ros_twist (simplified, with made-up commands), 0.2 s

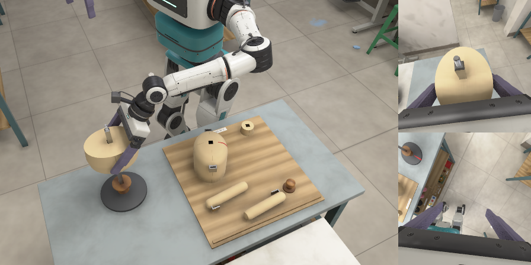R 412 -157 429, 0 0 -100, 0 -100 0, 128. L 654 291 220, 57 -23 -79, -38 -93 0, 121. Base. Camera 946 954 1078, -47 -47 -75, -70 71 0

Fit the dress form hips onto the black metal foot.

right_twist: {linear: {x: 0.000, y: 0.000, z: 0.000}, angular: {x: 0.00, y: 0.00, z: 0.00}}
right_gripper: {position: 0.128}
left_twist: {linear: {x: 0.001, y: 0.000, z: -0.209}, angular: {x: 0.00, y: 0.00, z: 0.00}}
left_gripper: {position: 0.111}
cmd_vel: {linear: {x: 0.000, y: 0.000}, angular: {z: 0.00}}
